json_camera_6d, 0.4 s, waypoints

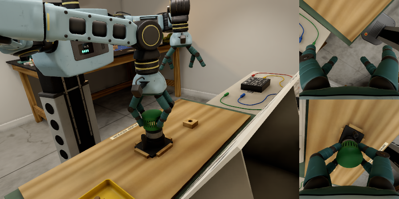R 9 54 546, 10 92 37, -94 -3 33, 35, tips 20 -24 129, 19 27 130, -19 28 130, -19 -26 130. L 130 -134 806, 10 93 37, -99 7 8, 112, tips 19 83 123, 19 -82 123, -19 -39 131, -19 38 131. Base. Camera 346, -10 -92 -37
{"right": {"position": [0.009, 0.054, 0.546], "rotation": [-0.313, 0.383, -0.869, -0.945, -0.029, 0.327], "gripper": 0.035, "thumb": [0.020, -0.024, 0.129], "index": [0.019, 0.027, 0.130], "middle": [-0.019, 0.028, 0.130], "ring": [-0.019, -0.026, 0.130]}, "left": {"position": [0.130, -0.134, 0.806], "rotation": [-0.052, 0.372, -0.927, -0.994, 0.069, 0.084], "gripper": 0.112, "thumb": [0.019, 0.083, 0.123], "index": [0.019, -0.082, 0.123], "middle": [-0.019, -0.039, 0.131], "ring": [-0.019, 0.038, 0.131]}, "base": [0.000, 0.000, 0.000]}

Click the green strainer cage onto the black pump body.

{"right": {"position": [0.013, 0.081, 0.558], "rotation": [-0.411, 0.377, -0.830, -0.906, -0.073, 0.416], "gripper": 0.020, "thumb": [0.019, 0.007, 0.113], "index": [0.019, -0.023, 0.098], "middle": [-0.019, -0.023, 0.098], "ring": [-0.019, 0.023, 0.098]}, "left": {"position": [0.130, -0.134, 0.806], "rotation": [-0.052, 0.372, -0.927, -0.994, 0.069, 0.084], "gripper": 0.112, "thumb": [0.019, 0.082, 0.123], "index": [0.019, -0.082, 0.123], "middle": [-0.019, -0.038, 0.131], "ring": [-0.019, 0.038, 0.131]}, "base": [0.000, 0.000, 0.000]}
